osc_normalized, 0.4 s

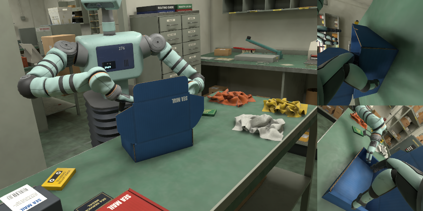R 464 -65 136, -1 5 -100, 12 99 5, 81, tips 13 -10 103, 17 89 104, 3 89 105. L 486 140 37, 55 -1 -83, -6 100 -5, 21, tips 12 -23 103, 19 -56 105, 4 -57 104. Base. Camera 1414 -355 510, -87 37 -32, 42 91 -7

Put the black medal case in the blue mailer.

[0.021, -0.561, 0.069, 0.137, 0.035, -0.286, -1.00, 0.000, 0.000, 0.000, 0.000, 0.000, 0.000, 0.000, 0.000, 0.000, -0.074, 0.000, 0.296, 0.027, 0.406, 0.007, -0.08, 0.000, 0.023, 0.000, -0.006, -0.015, -0.003, 0.000, -0.021, 0.000, 0.000, 0.000, 0.000]
